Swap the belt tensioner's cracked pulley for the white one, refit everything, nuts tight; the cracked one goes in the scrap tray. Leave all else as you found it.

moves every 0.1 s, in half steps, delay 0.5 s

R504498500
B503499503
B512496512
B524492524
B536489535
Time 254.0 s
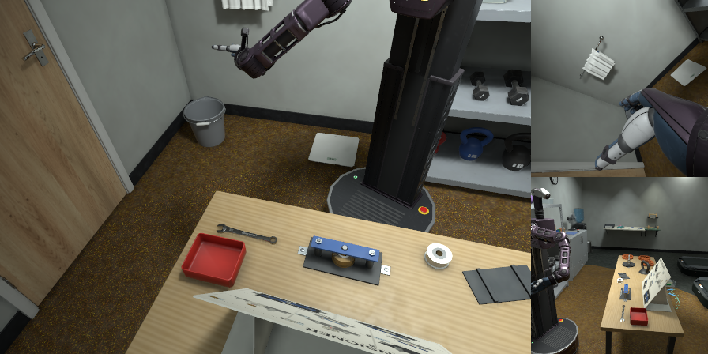C545 R456625523416499554548541577080t513490603i518589604m503590605r489590602l476588586e533578483

B545487543
B552485551
R500500496 B556484555
B558483557
B559483557
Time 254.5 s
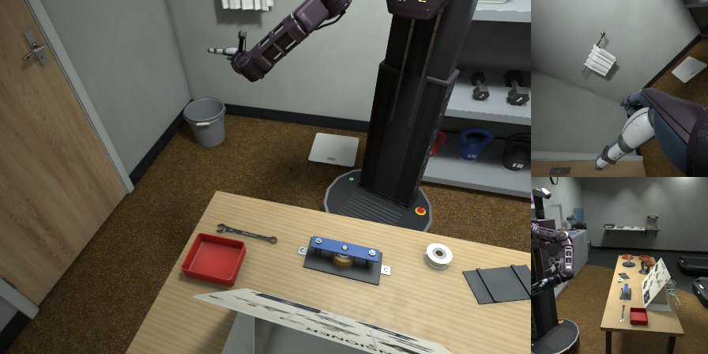C545 R449624508412499548543541580080t513490603i518589604m503590605r489590602l476588586e528578473

B554485553
B548487547
B540488539
B529491528
B517495517
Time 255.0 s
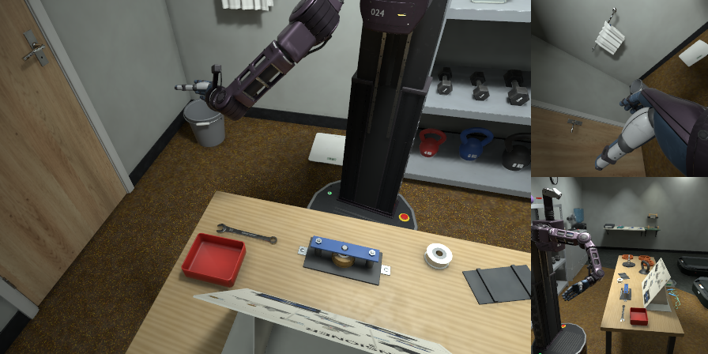C545 R432625456404499529526541587080t513490603i518589604m503590605r489590602l476588586e517578438

hold
hold
hold
hold
hold
